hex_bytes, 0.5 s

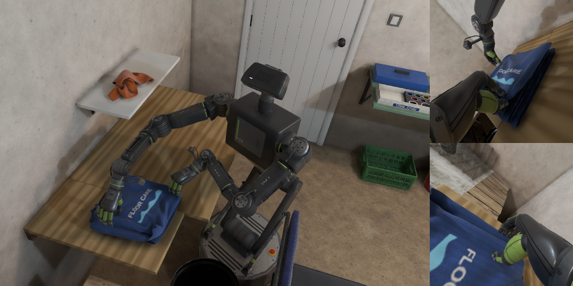R -337 1246 934, -2 100 -7, -33 -8 -94, 45, tips 15 17 124, 21 77 125, 4 77 126, -12 77 122, -27 79 109. L -106 1247 1107, -32 92 -22, 77 39 51, 0, tips 15 -37 125, 22 -52 126, 3 -52 125, -13 -48 122, -28 -49 109. Base. Camera 1327, 5 65 76, 100 -7 0

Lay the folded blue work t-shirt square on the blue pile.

8007FC86A8477F27EA877800800800800800800800800800800800800800800800800800800800800800FFF800800800800800800800800800800800800800800800800800800
